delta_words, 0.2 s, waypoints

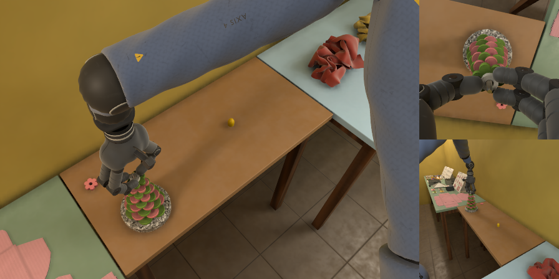R -179 710 391, -1 100 -2, -68 -3 -73, 12, tips 0 -19 158, 15 14 160, -15 16 160. Base. Camera 893, 0 82 58, 100 0 0

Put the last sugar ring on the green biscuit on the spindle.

R down 2 tipaway 0 close 12t500505497i500497499m500493496 B500500500
